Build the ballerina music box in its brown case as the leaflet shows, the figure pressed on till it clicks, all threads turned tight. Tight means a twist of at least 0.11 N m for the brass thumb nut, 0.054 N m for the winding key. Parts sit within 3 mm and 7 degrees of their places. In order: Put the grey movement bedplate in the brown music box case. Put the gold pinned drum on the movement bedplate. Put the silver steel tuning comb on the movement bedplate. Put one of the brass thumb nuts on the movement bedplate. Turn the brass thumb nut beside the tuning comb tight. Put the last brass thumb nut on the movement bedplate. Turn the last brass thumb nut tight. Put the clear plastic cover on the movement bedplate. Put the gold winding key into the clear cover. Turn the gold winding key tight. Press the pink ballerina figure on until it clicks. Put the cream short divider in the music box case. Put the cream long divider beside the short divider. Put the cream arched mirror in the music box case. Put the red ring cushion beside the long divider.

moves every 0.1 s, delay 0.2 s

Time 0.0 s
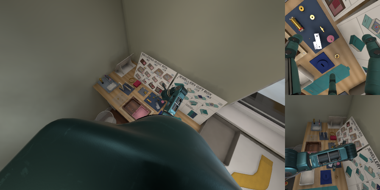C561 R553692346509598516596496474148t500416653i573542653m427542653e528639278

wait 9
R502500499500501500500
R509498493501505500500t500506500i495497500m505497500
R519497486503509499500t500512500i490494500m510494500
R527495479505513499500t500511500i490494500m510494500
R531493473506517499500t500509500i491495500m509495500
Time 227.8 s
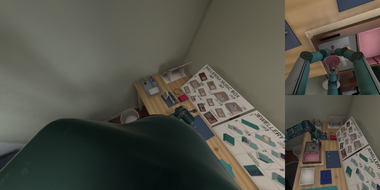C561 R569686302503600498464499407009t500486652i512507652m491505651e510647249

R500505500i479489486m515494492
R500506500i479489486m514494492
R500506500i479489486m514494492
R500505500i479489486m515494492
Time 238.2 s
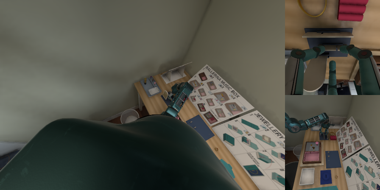C561 R570690352492600495496495400043t500470652i525515653m474515653e534634284

R499516498t500505500
R499514499t500505500i495497500m505497500
R499510499t500501500i498499499m502499499
R500507500t500506498i492495497m508495497
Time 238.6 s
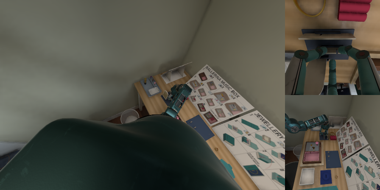C561 R569695351493600496496496400032t500476652i521512653m479512653e534635283

R500504500t500502500i498499500m502499500
Rt500504499i494497498m506497498
R500500500t500510496i487493494m512493494
Rt500501500i498499500m502499500
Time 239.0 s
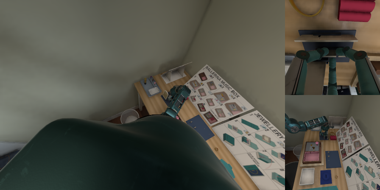C561 R569697351493600496496496400022t500480652i516509652m484510652e534635283

Rt500499502i502501503m498501503
Rt500499503i507504504m494504504
hold
Rt500505500
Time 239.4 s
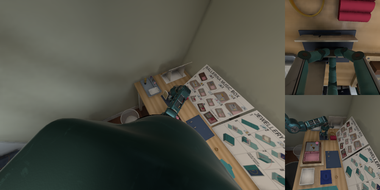C561 R569697351493600496496496400016t500483652i513508652m486508652e534635283

Rt500505500m499501500
Rt500505500
Rt500505500
Rt500505500
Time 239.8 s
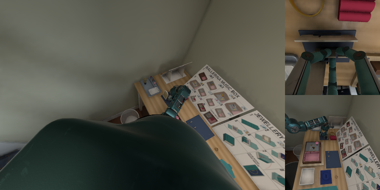C561 R569698351493600496496496400017t500488653i517510653m483510653e534635283

Rt500505500
Rt500503498i495497498m505497498
Rt500507495i487493494m512493494
Rt500512493i482489490m518490491
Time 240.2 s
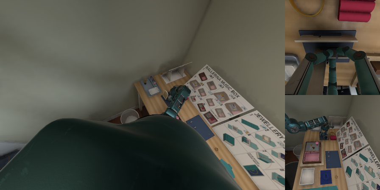C561 R569698351493600496496496400014t500493653i517510653m483510653e534635283

Rt500510495i487492493m514492493
Rt500507497i493496496m510494495
Rt500507496
Ri493496496
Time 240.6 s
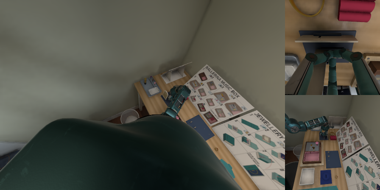C561 R569698351493600496496496400002t500496651i508505649m488507651e534635283

Rm511494494
Rt500508495i492495495
hold
Rt500509495m512493493
Ri491495495
R500498500i491495494m513493492
R500488500t500510495i490494494
R500476499502500498500m513492492
R499466496508500494500t500510494
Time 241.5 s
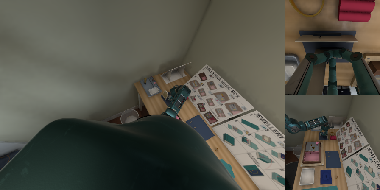C561 R569697351493600496496496400002t500495651i508505649m488507651e534635283

R499460490514500490500t500511494i489493493m514492492
R498460482518500487500t500512493
R498462475519501486500
R499466466519501485500
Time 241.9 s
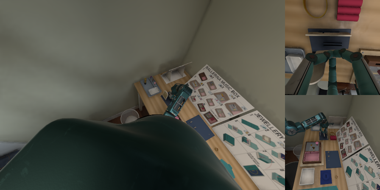C561 R569685350501600507496507400001t500496651i508505650m489506651e529639276

R499470459517501485500
R499476454512502486500
R500481451508502489500
R500487449503502492500
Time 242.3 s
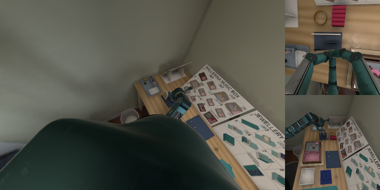C561 R569670337521592533499534406001t500496651i508504649m489506651e515646256

R500491448499502495500
R500496448496503496500
R501501447495503497500
R501506447492502499500
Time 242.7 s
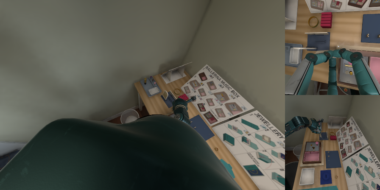C561 R569663317533586538501540408001t500496651i508504650m489506651e501647243

R501509448490502502500
R501513451486502507500
R502517453484502513500
R504521457483502518500
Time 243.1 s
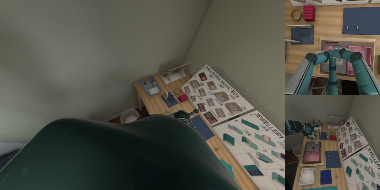C561 R570665295536589529499531405001t500496651i508504649m489506651e491645242

R504524462484501521500
R503525468487501521500
R502525474490501519500
R502524481492500514500
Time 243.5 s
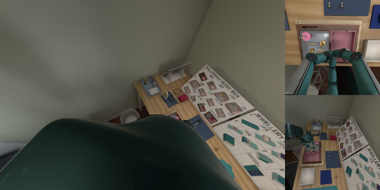C561 R570673276515598508493509401001t500496651i508504650m489506651e501647246

R501520487495500510500
R500512494
hold
R500501500499500500500
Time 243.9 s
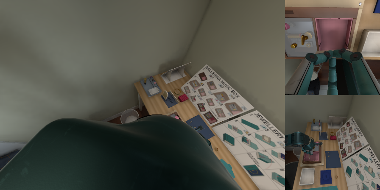C561 R569683268494600497492497400001t500496651i508504650m489506651e510647247

R500500500
hold
hold
R500501500502503499500
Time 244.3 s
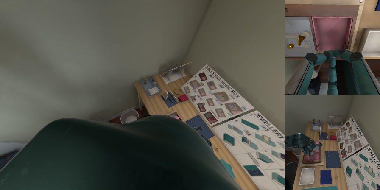C561 R570684267492600496492495400001t500496651i508504650m489506651e510647247

R501502500505506499500
R501503500506507498500
R501504500505507498500
R500505500503504499500
R500506499502502500500
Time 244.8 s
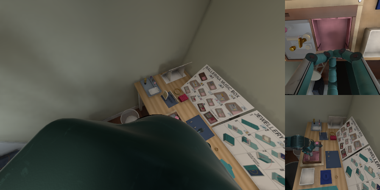C561 R570685267494600502485501401001t500496651i508504650m489506651e508647247

R501506500502500501500
R500505500
R501503499
R500502499
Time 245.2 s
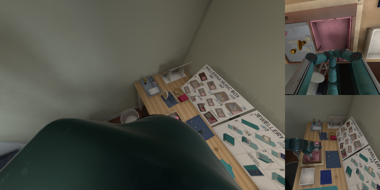C561 R570687267494600506481505402001t500496651i508504650m489506651e506647247

R500502499
R500501499
R501501499499500499500m513491493
R501501500498500499500m513491493
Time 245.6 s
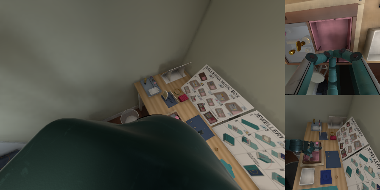C561 R570688267494600506482505402001t500496651i508504650m489506651e506647247

R499503501497500499500m513491492
R499504501497500499500m513491492
R499505501498500499500m513491492
R499505501498500499500m513491492
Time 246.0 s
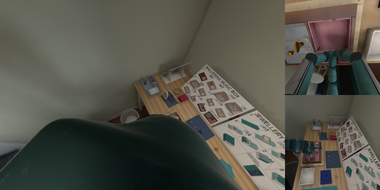C561 R570689267495600504482503402001t500496651i508504650m489506651e506647247

R499506501m513491492
R500506501m513491492
R500506500m513491492
R500506500m513491492
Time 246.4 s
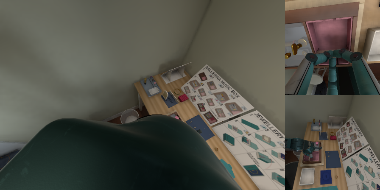C561 R570691267496600501482500402001t500496651i508504650m489506651e504647247

R500506500t500513492m513491492
R500505500m513491492
R500505500m513491492
R500506500m513491492
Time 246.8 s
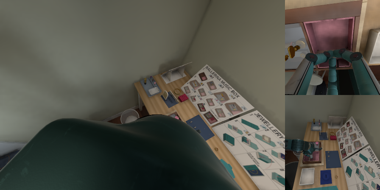C561 R570694267496600501482500402001t500496651i508504650m489506651e504647247

R500506500m513491492
R500505500m513491492
R500503500m513491492
Rm513491492
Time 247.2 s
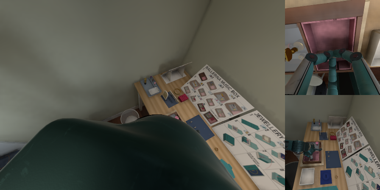C561 R570696267496600501482500402001t500496651i508504650m489506651e504647247

Rm512491492
Rm512491492
Rm512491492
Rt500506497i494497497m506495497
Rt500499500i499500500m500500501
